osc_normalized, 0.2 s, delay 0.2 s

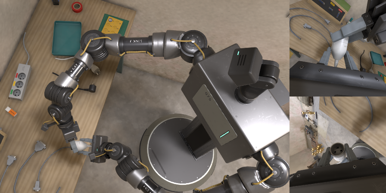R 625 -200 223, 9 60 -79, -6 -79 -61, 43. L 591 -186 205, 57 -58 -59, -52 -81 29, 42. Camera 605 97 1617, -25 -24 -94, -87 48 10

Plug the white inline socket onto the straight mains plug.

[0.000, 0.000, 0.000, 0.000, 0.000, 0.000, -0.24, 0.000, 0.000, 0.000, 0.000, 0.000, 0.000, 0.42]
